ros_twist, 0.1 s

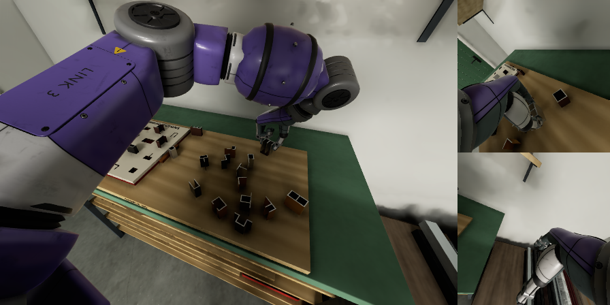R 370 -340 365, 0 0 -100, 97 -26 0, 96, tips 15 -12 123, 21 106 124, 4 106 125, -13 107 122. L 572 100 114, 1 0 -100, -28 -96 0, 16, tips 15 -25 125, 15 -68 126, 6 -44 66, -10 -42 59. Base. Head 27 40. Camera 184 38 392, 68 35 -64, 45 -89 0

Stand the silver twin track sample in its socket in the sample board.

right_twist: {linear: {x: 0.000, y: 0.000, z: 0.000}, angular: {x: 0.00, y: 0.00, z: 0.00}}
right_gripper: {position: 0.096}
right_thumb: {thumb_x: 0.000, thumb_y: 0.000, thumb_z: 0.000}
right_index: {index_x: 0.000, index_y: 0.000, index_z: 0.000}
right_middle: {middle_x: 0.000, middle_y: 0.000, middle_z: 0.000}
right_ring: {ring_x: 0.000, ring_y: 0.000, ring_z: 0.000}
left_twist: {linear: {x: -0.095, y: 0.270, z: 0.011}, angular: {x: -0.01, y: 0.03, z: 0.28}}
left_gripper: {position: 0.001}
left_thumb: {thumb_x: 0.000, thumb_y: 0.000, thumb_z: 0.000}
left_index: {index_x: 0.000, index_y: 0.000, index_z: 0.000}
left_middle: {middle_x: 0.000, middle_y: 0.000, middle_z: 0.000}
left_ring: {ring_x: 0.000, ring_y: 0.000, ring_z: 0.000}
cmd_vel: {linear: {x: 0.000, y: 0.000}, angular: {z: 0.00}}
head: {pan: 0.00, tilt: 0.00}
